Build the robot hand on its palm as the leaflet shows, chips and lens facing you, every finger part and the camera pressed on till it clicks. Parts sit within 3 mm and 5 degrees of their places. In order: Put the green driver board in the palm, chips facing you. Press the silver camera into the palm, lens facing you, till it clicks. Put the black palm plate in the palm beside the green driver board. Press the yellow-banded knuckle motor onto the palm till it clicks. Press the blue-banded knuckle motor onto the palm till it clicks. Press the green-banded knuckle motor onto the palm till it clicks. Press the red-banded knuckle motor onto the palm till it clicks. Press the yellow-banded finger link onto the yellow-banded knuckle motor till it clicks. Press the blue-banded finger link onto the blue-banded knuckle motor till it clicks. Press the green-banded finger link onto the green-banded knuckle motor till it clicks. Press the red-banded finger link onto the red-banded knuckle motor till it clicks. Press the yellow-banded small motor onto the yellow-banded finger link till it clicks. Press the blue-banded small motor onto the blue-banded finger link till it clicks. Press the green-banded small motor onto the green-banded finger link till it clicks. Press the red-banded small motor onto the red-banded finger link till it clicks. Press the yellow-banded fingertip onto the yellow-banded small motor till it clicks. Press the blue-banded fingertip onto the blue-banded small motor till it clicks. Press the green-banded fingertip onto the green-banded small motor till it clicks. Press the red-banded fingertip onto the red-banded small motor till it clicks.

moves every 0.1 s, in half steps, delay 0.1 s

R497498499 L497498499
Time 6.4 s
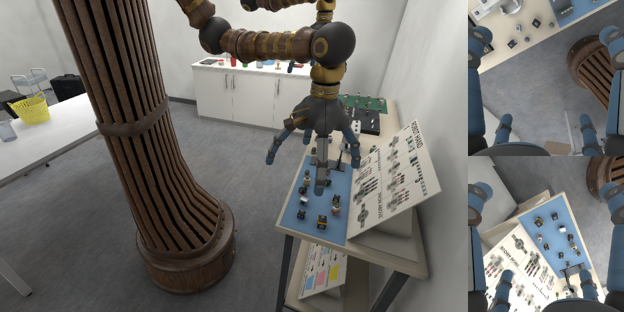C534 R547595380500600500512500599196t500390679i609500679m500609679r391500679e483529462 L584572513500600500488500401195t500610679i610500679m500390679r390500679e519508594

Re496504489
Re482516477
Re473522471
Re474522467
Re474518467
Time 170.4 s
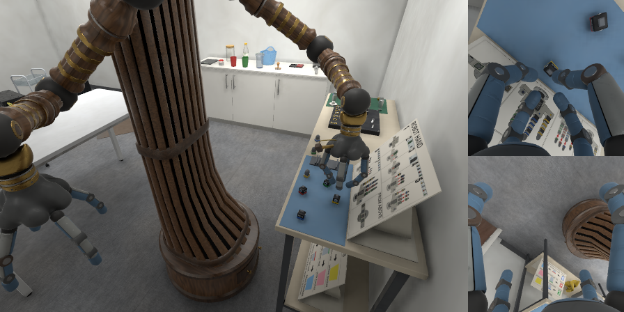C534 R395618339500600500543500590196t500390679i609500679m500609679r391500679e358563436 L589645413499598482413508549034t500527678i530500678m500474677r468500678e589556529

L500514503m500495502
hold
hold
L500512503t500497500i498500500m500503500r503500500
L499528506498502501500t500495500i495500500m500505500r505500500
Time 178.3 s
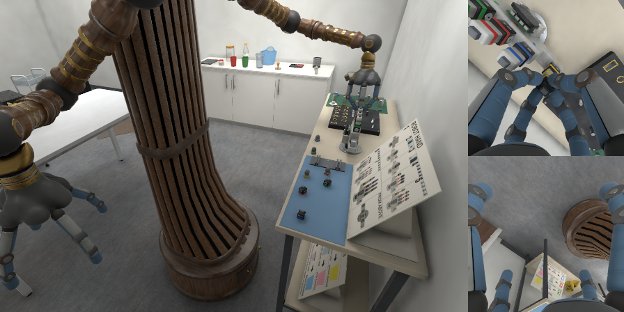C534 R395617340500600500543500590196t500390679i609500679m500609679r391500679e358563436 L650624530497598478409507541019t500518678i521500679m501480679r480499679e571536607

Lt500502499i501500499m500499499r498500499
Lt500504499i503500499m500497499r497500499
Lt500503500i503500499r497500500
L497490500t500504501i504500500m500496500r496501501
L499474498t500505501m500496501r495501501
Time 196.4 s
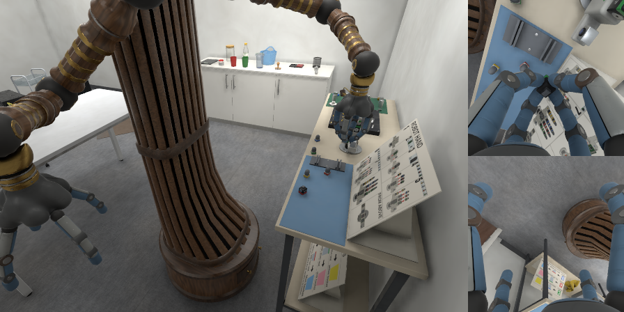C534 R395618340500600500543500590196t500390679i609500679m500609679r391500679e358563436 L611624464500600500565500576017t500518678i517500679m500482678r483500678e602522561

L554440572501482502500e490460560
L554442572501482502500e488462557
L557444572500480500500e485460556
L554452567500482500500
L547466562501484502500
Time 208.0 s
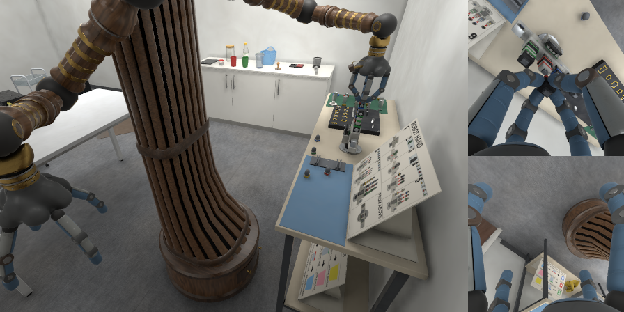C534 R395617340500600500543500590196t500390679i609500679m500609679r391500679e358563436 L638603504500600500409500542015t500518677i517500678m500483678r481500678e587524594

Lt500474482i484500489r517499489
Li507500500r493500500
Li508500501r489500503
Lt500475483i516500506r484500506
Li516500506r484500506
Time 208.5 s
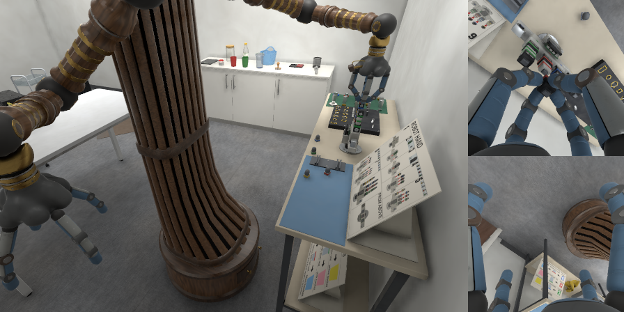C534 R395617340500600500543500590196t500390679i609500679m500609679r391500679e358563436 L637603504500600500409500542015t500518677i522500678m500483678r476500678e587524594

Li517500505r483500505
Li517500504r483500504
Li517500503r483500503
Li518500503r482500502
Li518500502r482500502
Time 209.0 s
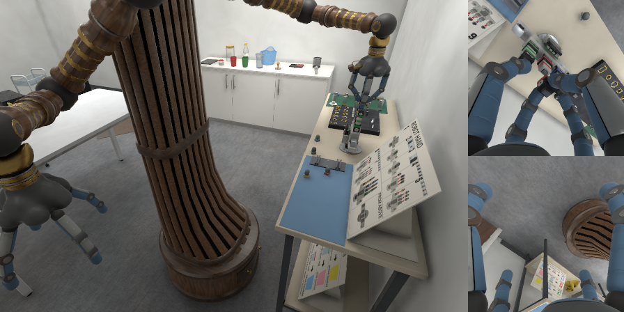C534 R395617340500600500543500590196t500390679i609500679m500609679r391500679e358563436 L637602504500600500409500542015t500518677i545500686m500483678r453500686e587524594

Li518500501m500538472r482500501
Li518500500r482500500
hold
L500500500
L499512498499500498500
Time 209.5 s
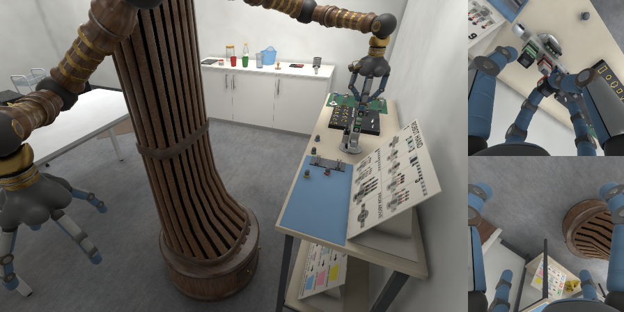C534 R395617340500600500543500590196t500390679i609500679m500609679r391500679e358563436 L637603504500600500409500542015t500518677i574500688m500483678r424500688e587524594

L498524497
L498530497499498498500
L499528498
L498524501
L497518502
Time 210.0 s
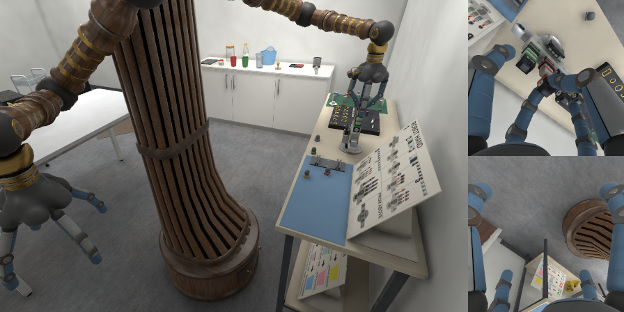C534 R395617340500600500543500590196t500390679i609500679m500609679r391500679e358563436 L638609503501600499409501542015t500518677i576500688m500483678r422500688e586528593

L498516501e500502497
L498518501
L497520500
L496520501
hold
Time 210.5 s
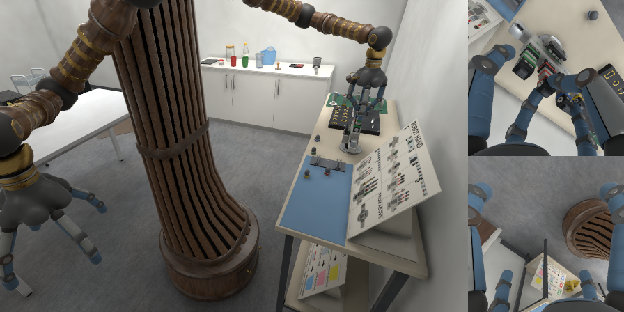C534 R395617340500600500543500590196t500390679i609500679m500609679r391500679e358563436 L638613503501600499409502542015t500517677i576500688m500483678r422500688e585529593

hold
L498506501
L498494501
L496492501
L496494501
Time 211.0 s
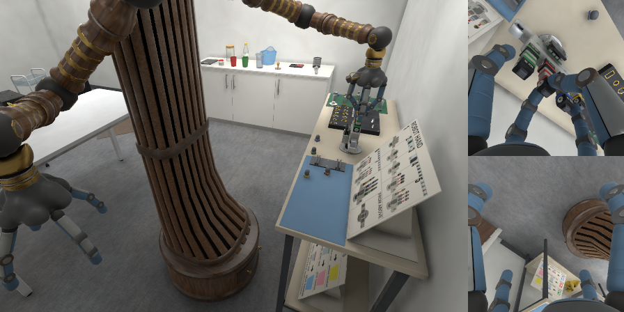C534 R395618340500600500543500590196t500390679i609500679m500609679r391500679e358563436 L638613503501600499409502542015t500518677i576500688m500483678r422500688e585530593

hold
hold
Lt500494494i518500497m500516490r482500497
Lt500510498m500493500
Li518500496r484500496
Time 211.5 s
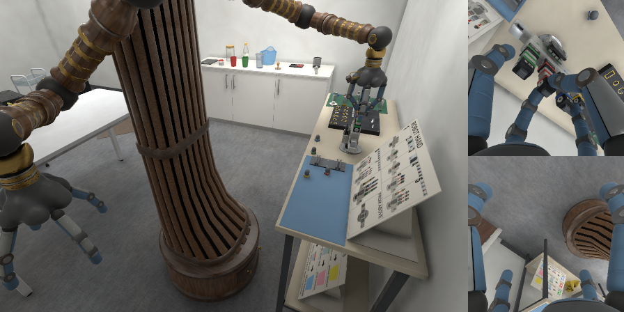C534 R395617340500600500543500590196t500390679i609500679m500609679r391500679e358563436 L638613503501600499409502542015t500518677i577500688m500483678r421500688e585530593

Lt500510498i515500496m500493500r487500496
Lt500509502i515500496m500493500r488500496
Lt500506504i515500495m500493500r486500495
Lt500504504i512500495m500492500r488500495
Li510500495m500492501r489500495
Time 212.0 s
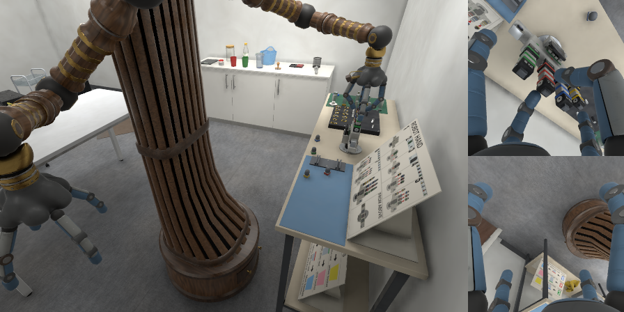C534 R395617340500600500543500590196t500390679i609500679m500609679r391500679e358563436 L637612503501600499409501542037t500531675i605500682m500474678r396500682e585529593

Lt500501501i510500495r489500494
Li510500494r489500494
Li510500494r489500494
Li510500493r489500493
L498496501i511500493r490500493
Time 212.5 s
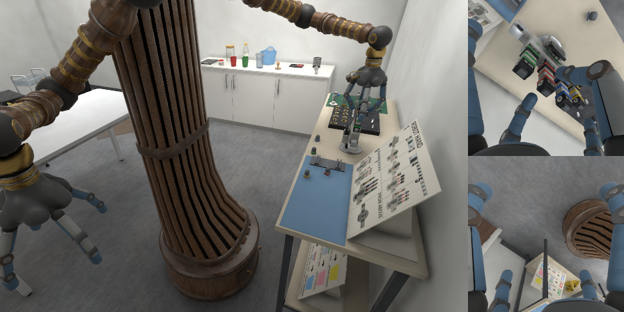C534 R395617340500600500543500590196t500390679i609500679m500609679r391500679e358563436 L638612503501600499409501542049t500535679i622500673m500466679r377500673e585529593

L498490501i511500492r491500493
L498482501i512500491r490500492
L498474501i508500494r492500494
L497468500
L497468500e508478501
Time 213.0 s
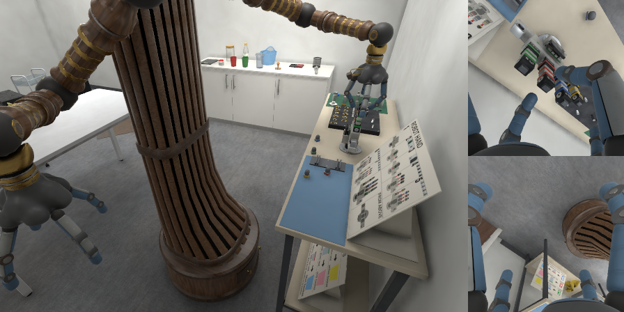C534 R395617340500600500543500590196t500390679i609500679m500609679r391500679e358563436 L638609503501600499409501542049t500535679i639500662m500466679r362500662e585528594

L497474500
L498484501
hold
hold
hold
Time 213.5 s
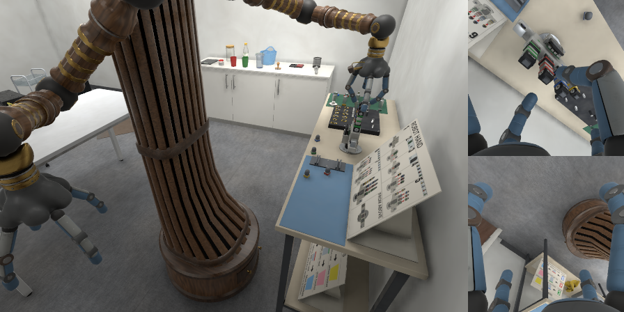C534 R395617340500600500543500590196t500390679i609500679m500609679r391500679e358563436 L638603503501600499409501542049t500535679i640500661m500466679r360500661e586524594

hold
hold
L498498497
hold
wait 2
L497486502t500496500i464500518m500504500r536500518
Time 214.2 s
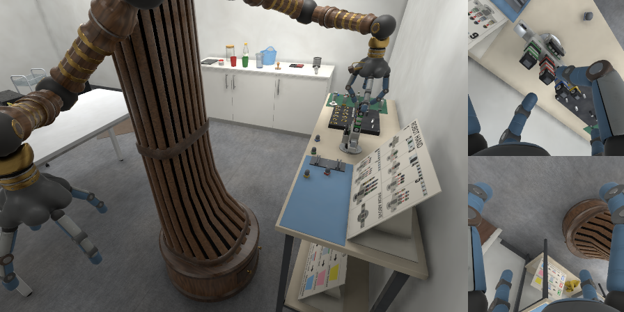C534 R395617340500600500543500590196t500390679i609500679m500609679r391500679e358563436 L638604503501600499409501542049t500535679i640500661m500466679r360500661e587524594

L494470499500502500500i459500518r541500518
L482460489500508500500i464500513r536500513
L465460474502516499500i479500504r521500504
L447476460502526499500i485500501r515500501
L434494450501532502500i487500500r513500500e514496479
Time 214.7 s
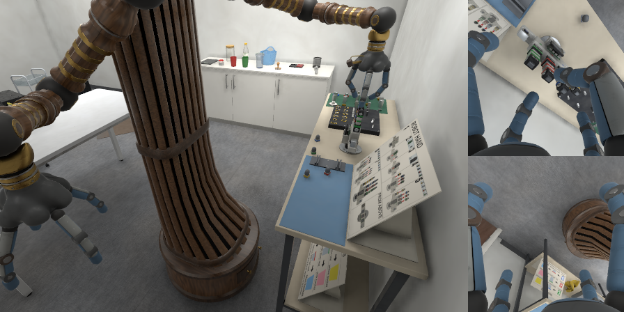C534 R395617340500600500543500590196t500390679i609500679m500609679r391500679e358563436 L634596500502600500412502547042t500531679i598500678m500469679r402500678e588521594

L429510446501532502500i488500500r512500500e517500472
L429518446500532500500i488500500r512500500e514508472
L430526448498534501500i487500500r513500500e513516468
L431530449500534503500i488500500r513500500e513518465
L431534449501532502500i488500500r512500500e516518458
